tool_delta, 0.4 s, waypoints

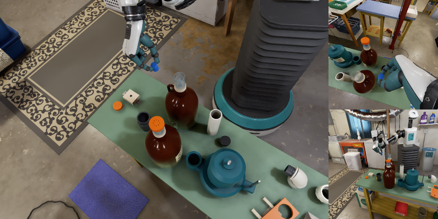R -93 513 437, 45 88 -15, -65 21 -73, 8, tips 15 30 124, 16 60 125, 7 45 63, -10 43 56, -22 41 51. Base. Camera 817, -9 88 47, 99 11 0

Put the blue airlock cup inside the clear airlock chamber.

R549490492507501445492t502515496i502486495m500500500r500499501l500500500 B500500500
